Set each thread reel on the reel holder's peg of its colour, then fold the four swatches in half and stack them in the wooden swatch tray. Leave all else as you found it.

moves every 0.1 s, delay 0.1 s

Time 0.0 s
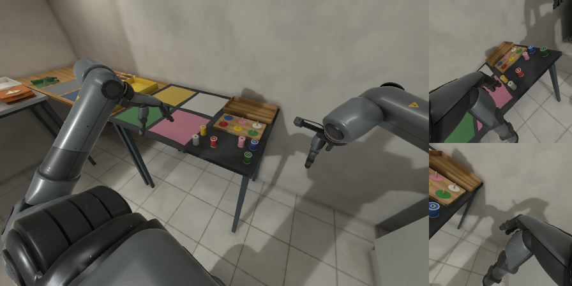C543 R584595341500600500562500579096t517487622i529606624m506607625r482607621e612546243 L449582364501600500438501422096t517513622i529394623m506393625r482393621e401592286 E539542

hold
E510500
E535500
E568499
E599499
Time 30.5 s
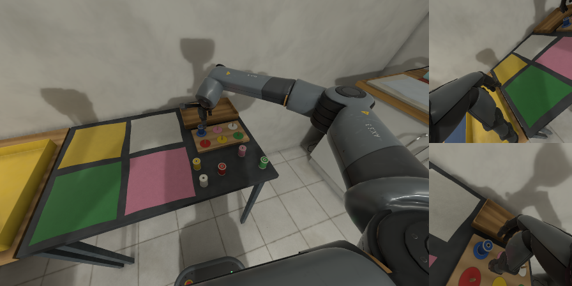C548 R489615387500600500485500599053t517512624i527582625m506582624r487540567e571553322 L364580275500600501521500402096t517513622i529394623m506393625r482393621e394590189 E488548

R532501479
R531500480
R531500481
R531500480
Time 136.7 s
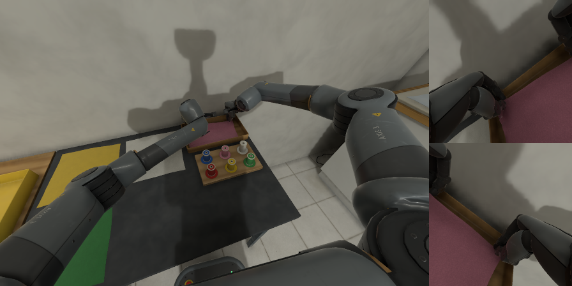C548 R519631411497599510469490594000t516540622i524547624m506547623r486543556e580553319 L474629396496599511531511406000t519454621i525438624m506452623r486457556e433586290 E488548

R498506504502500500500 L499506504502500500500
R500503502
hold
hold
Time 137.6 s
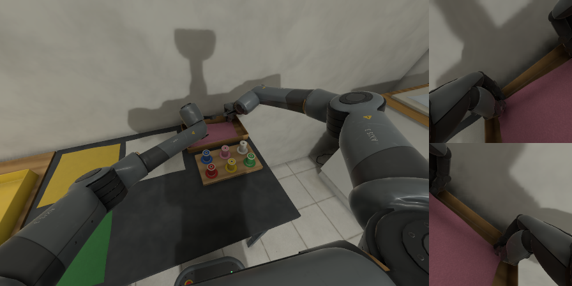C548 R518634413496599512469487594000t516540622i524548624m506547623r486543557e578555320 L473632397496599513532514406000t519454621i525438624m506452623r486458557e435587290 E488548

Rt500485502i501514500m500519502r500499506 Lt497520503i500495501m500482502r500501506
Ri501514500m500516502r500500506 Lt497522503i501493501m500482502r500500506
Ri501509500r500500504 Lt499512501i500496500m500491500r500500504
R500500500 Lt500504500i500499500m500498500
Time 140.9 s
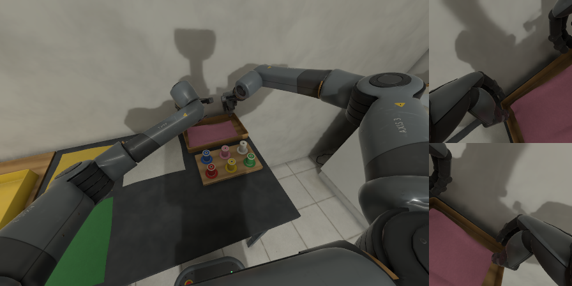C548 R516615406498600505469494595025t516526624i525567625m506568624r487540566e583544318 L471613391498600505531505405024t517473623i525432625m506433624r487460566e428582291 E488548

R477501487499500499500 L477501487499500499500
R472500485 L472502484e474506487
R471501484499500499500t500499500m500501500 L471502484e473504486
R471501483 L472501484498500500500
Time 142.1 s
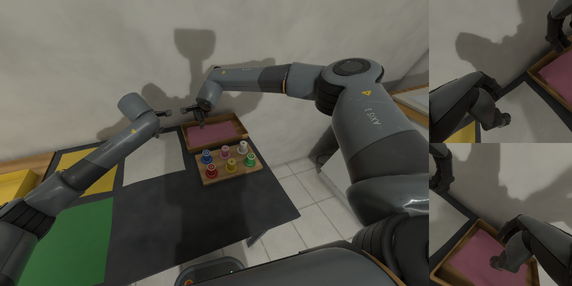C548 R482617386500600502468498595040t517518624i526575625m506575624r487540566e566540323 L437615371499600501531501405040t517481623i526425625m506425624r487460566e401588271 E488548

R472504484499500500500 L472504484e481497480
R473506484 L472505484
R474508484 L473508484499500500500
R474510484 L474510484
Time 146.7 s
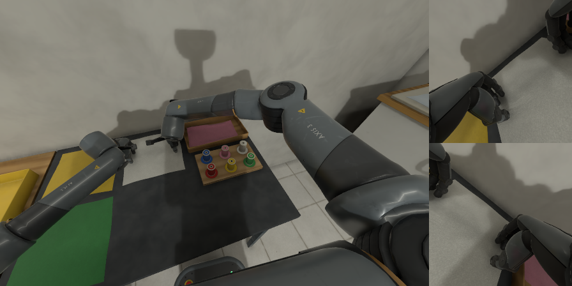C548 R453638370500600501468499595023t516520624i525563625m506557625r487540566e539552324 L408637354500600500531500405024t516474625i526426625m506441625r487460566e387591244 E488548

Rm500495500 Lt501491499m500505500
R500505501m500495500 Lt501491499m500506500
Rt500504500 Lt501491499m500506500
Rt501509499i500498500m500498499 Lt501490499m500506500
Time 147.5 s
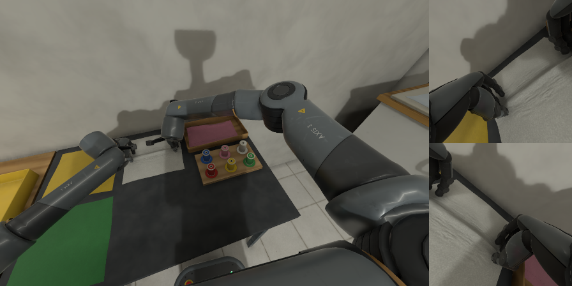C548 R453638369500600500468500595008t517529623i525558624m506548623r487540564e539552324 L408637354500600500531500405012t516467625i526426625m506452626r487460566e387591245 E488548

R500504501i500498499m500498499r500500497 Li500502500m500501499
Rr500500497 Lt501487496i500505499m500503498r500500499
Ri500499500r500500497 L499503501t502484495i499507499m500505497r500500497
R500504501t500504499i500499500m500497499
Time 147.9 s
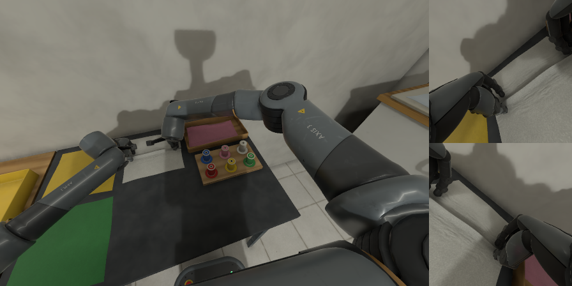C548 R453639370500600500468500595000t517534622i524555623m506546623r487540561e539552324 L408637354500600500531500405004t516461625i526428625m506453625r487460566e387591244 E488548

Rr500501498 L499503502r500500497
Ri500499500r500501498 L499504501r500500497
Rt500505499i500499500
Rm500497499r500501499 Lr500500497
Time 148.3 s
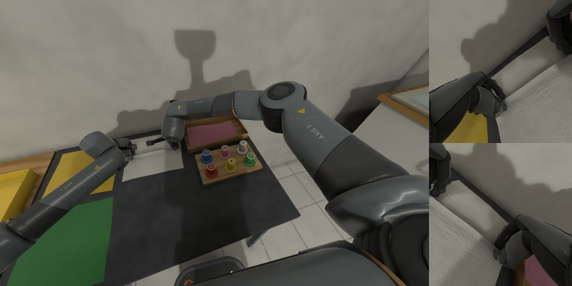C548 R453639370500600500468500595000t517534622i524554623m506546623r487541558e539552324 L408637354500600500531500405000t517458624i525434624m506453624r487460562e387591244 E488548

Ri500499500 Lt501489496
Rr500501499 Lr500499497
Ri500499500
Lr500499498
Lr500499499
Rt500506499 L499505502r500499499
Lr500499499
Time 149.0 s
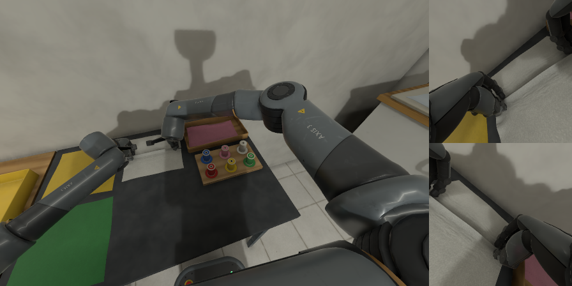C548 R453639370500600500468500595000t517534622i524553623m506546623r486543556e539552324 L408637354500600500531500405000t517458624i525433624m506453624r487458557e387591244 E488548

Ri500499500 L499504501
hold
hold
Ri500499500
hold
L499505501
Rt500506499
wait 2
Rt500506498i500499500 L499504501
R500504502
hold
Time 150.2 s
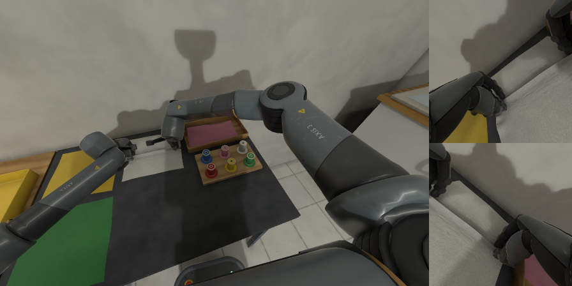C548 R453638370500600500468500595000t517535623i524551623m506546624r486543556e539552324 L408637354500600500531500405000t517457624i525433624m506452624r486457556e387592244 E488548

R500504501
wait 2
Rt501509497i500498499m500495498r500500501 Lt501486495i500502500m500507497
Rt502519493i499493497m500490495 Lt503476490i499507498m500511494r500500501
Rt503527488i499489495m500487492 Lt504468484i499511497m500515491
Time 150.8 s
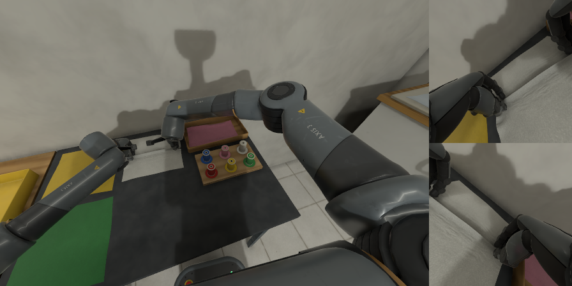C548 R453638370500600500468500595000t517536622i524551623m506546624r486543557e539552324 L408637354500600500531500405000t517457624i525434624m506453625r486457556e387591244 E488548

Rm500487492 Li499510497m500514491
Rt503527488i499489495 Lt502482489m500508495
R500503501t503527488 Lr500500499
Ri499488495r500500499 L500504501
hold
Rt503527487i499487494
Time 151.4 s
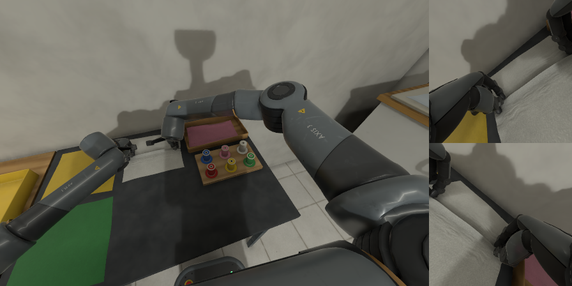C548 R453639369500600500468500595000t518537622i524551623m506545623r486543557e539552324 L408637354500600501531501405000t518444619i525436623m506460620r486457556e387592244 E488548

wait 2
R500501501 L499501501
R500498501 L499499501
R500494502m500488492 L499494501
R500489501 L500489500
R500485499 L501485500
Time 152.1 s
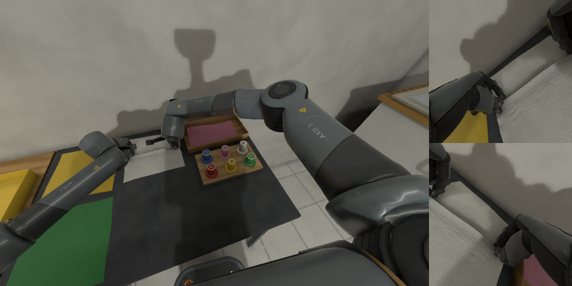C548 R454637369500600500468500595000t517538622i524550623m506544623r486543556e540551323 L408636354500600500531500405000t518443619i525436624m506460620r486457556e387591243 E488548

R500484499 L501484500
R500483500 L500483500
R500482500 L499482500
R500482500 L500482500t503484490m500503496
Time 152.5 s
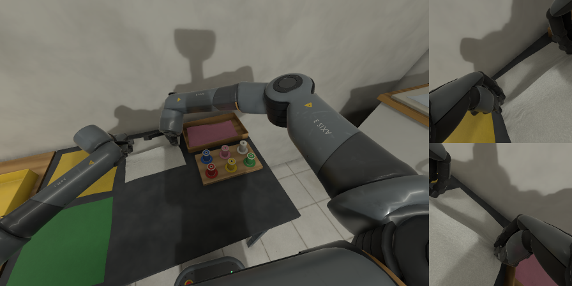C548 R454631369500600500468500595000t517538622i524550623m506544623r486543556e541547324 L408630354500600500531500405000t518443619i525436624m506460620r486457556e386589244 E488548

R499484499 L500484500
R500490500 L500490500t502490494i500507498m500500498r500499498
Lt501498498i500502499m500497500
R500500500 L500500500t500506502i500498501m500494503r500499498
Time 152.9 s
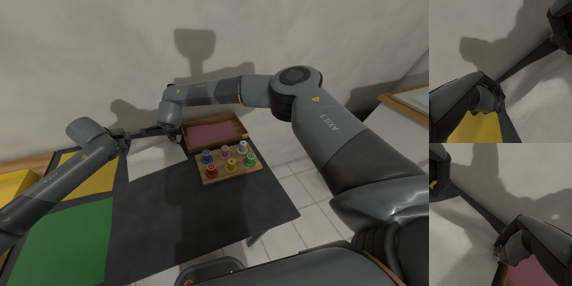C548 R453624369500600500468500595000t518538622i524550623m506543622r486543556e542544324 L408623354500600500531500405000t518443618i525435624m506459619r486457556e385587245 E488548

Lt499511504i500495501m500492504
Lt499511504r500500501
R500502500 Lt498514504i500497500m500490503r500501503
R500505500 L500502500t498522503i500496500m500481503r500501506
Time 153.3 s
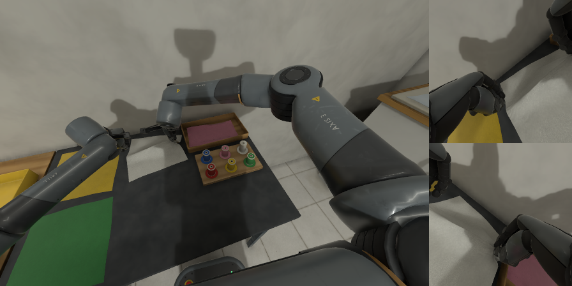C548 R453624369500600500468500595000t518538622i524550623m506543622r486543556e542544324 L408623354500600500531500405000t519449621i526431625m506454622r486457555e385587245 E488548

R501509500 L501504500t498529502i500495500m500476502r500502509
R501511500 L501504500501499500500t499524501i500495500m500479501r500501506
R500511500 L501504500r500501505
R500511500 L501504500501500500500i500499500r500501504
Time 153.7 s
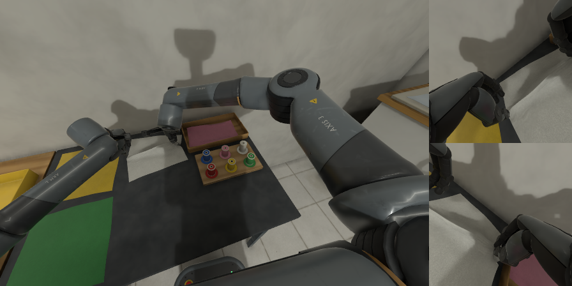C548 R454628369500600500468500595000t518538622i524550623m506543622r486543556e542546324 L408624354500600501532501405032t517477624i526426625m506430624r487459563e385588245 E488548

R500511500 L501504500r500501503
R500511499 L501504500501500501500t499500500
R500511500 L501505500t500499500
R500511500 L501505500
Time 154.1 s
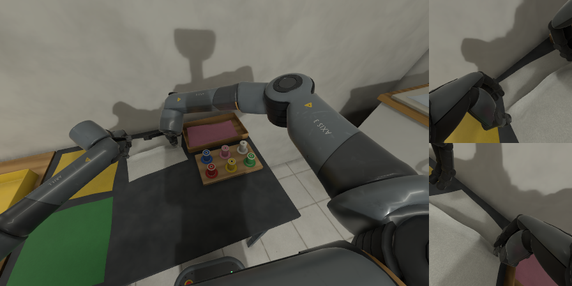C548 R454632369500600500468500595000t518538622i524550623m506543622r486543556e541548324 L409626354500600502532502405041t517482624i526424625m506425624r487460567e385588244 E488548

R500509500 L501504500501500500500
R500507500
R500504500 L500501499
hold
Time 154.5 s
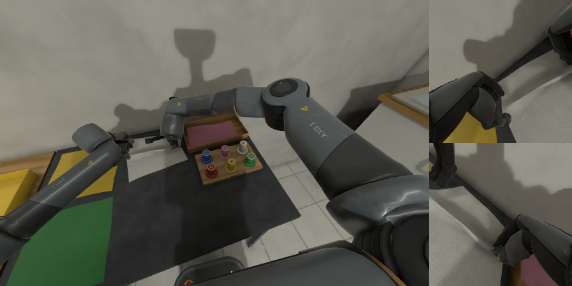C548 R454636369500600500468500595000t518538622i524550623m506543622r486543556e540550323 L409628354499600503532503405040t517481624i526424625m506425624r487460567e386589244 E488548

hold
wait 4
L501502501
L501506501
L502509501
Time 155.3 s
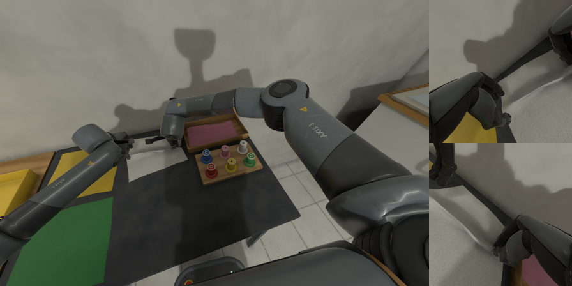C548 R453637369500600500468500595000t518538622i524550623m506543622r486543556e539551323 L409628354499600503532503405040t517481624i526424625m506425624r487460567e386590244 E488548

L502511502
L502511502
L502510502
L502509501500500501500
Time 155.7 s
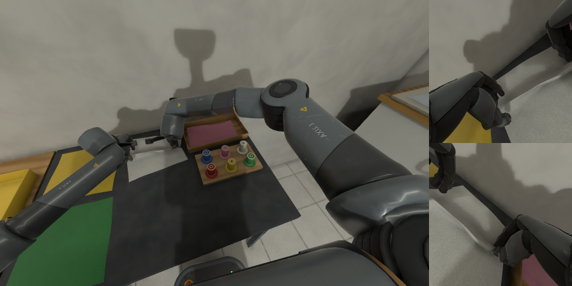C548 R454637369500600500468500595000t518538622i524550623m506543622r486543556e540551323 L410633355499600503532503405040t517481624i526424625m506425624r487460567e387591244 E488548

L502507501
hold
hold
hold
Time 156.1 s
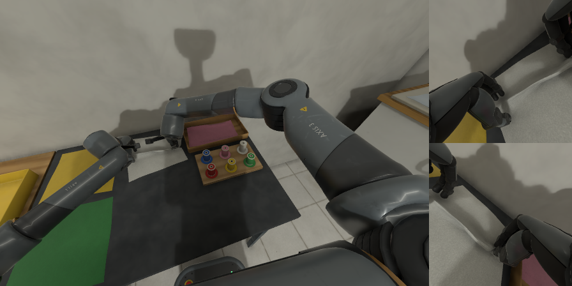C548 R453637369500600500468500595000t518538622i524550623m506543622r486543556e539551323 L410635356498600503532503405040t517481624i526424625m506425624r487460567e388593245 E488548

L500501499
L500503500
L500504500
L500504500
L500503500
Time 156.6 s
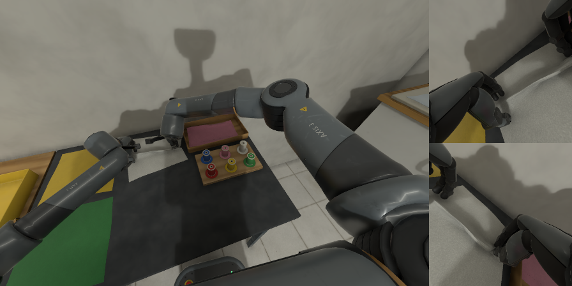C548 R454637369500600500468500595000t518538622i524550623m506543622r486543556e539551323 L410636356498600503532503405040t517481624i526424625m506425624r487460567e388593245 E488548

L500503500
hold
hold
hold
L500504499
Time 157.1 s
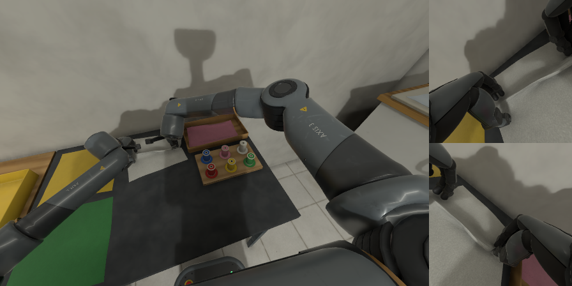C548 R453637369500600500468500595000t518538622i524550623m506543622r486543556e539551324 L410637356498600503532503405040t517481624i526424625m506425624r487460567e389593245 E488548

hold
hold
L500503500
Lt500500499
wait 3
Lt500500501
Lt500499501i500501500m500501500
L499503500499500499500t501493499i500505499m500504499r500500498
Lt501486498i499508499m500507499r500500497
Lt501488498
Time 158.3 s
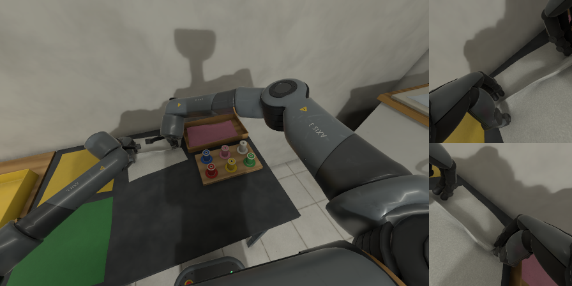C548 R453636369500600500468500595000t518538622i524550623m506543622r486543556e539551324 L410637356499600502532502405039t516481623i526426625m506426624r487460566e389593245 E488548

Lt501493499i500503500m500503500r500500497
Lt500498500i500502500m500501500r500500497
L500503499t500501501r500500497
Lt500502501r500500497
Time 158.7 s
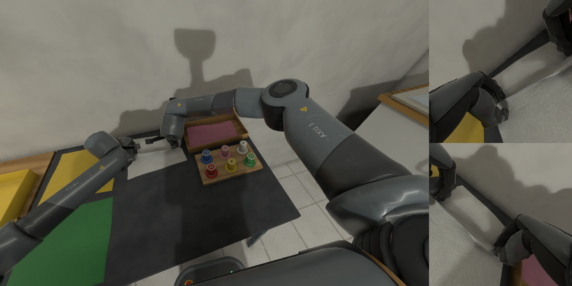C548 R453637369500600500468500595000t518538622i524550623m506543622r486543556e539551323 L410637356499600502532502405023t517471622i525432624m506431624r487460562e389593245 E488548

Lm500500501r500499499
Lt500503501
Lr500500502
Lr500500502
Lr500500503
Lt500497500i500504500m500504499
Lt501486496i499509498m500509497r500500499
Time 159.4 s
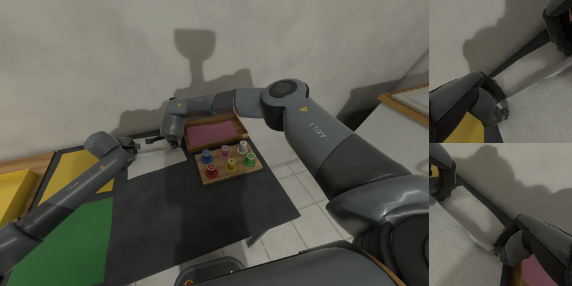C548 R453637369500600500468500595000t518538622i524550623m506543622r486543556e539551323 L410637356499600502532502405022t517471622i525432624m506432624r487459562e389593245 E488548

Lt502475491i499515496m500514495r500500497
Lt503474489i499515495m500513495
Lt502484493i499511497m500509497r500500497
L500502499i499511497
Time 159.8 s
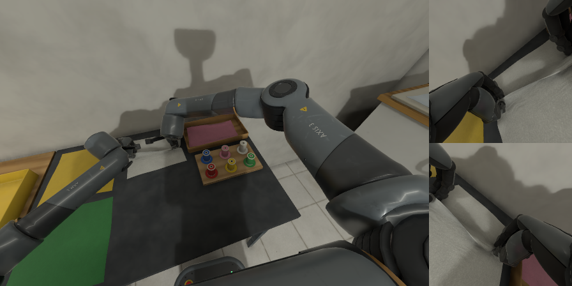C548 R453637369500600500468500595000t518538622i524550623m506543622r486543556e539551323 L410638356499600502532502405000t518455618i525441622m506443620r487459561e389593245 E488548

Lt502486494i499512497m500507498r500499497
L500503499t502485493i499513496m500508497
L500504499t502484493i499514496m500509497
Lt502483492i499514495r500499499
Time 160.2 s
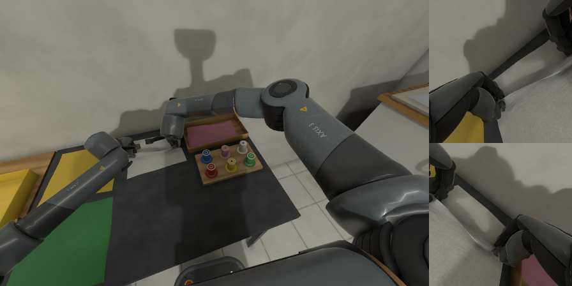C548 R453637369500600500468500595000t518538622i524550623m506543622r486543556e539551323 L410637356499600503532503405000t518455619i525441623m506445621r487458557e389593245 E488548

L500504499t502482492i499514495m500509496
Lt502481491i499515494m500510495
L500504499
L500503499t502481491
hold
hold
Lt502481491i499516494
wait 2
Lt502480490m500511495
hold
Li499516494
hold
Li499517494
Lm500511494
Lt503479489
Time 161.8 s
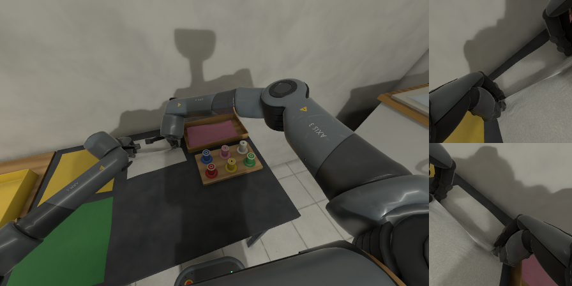C548 R453637369500600500468500595000t518538622i524550623m506543622r486543556e539551323 L410637356499600503532503405000t518456620i524443625m506446623r486457557e389593245 E488548

Lt503478489i499517493m500512494
R500499500 L500502499
R500496500 L500499498
R500492500 L500494498
R500490500 L500489498499500500500t503477489
R500488499 L499486499
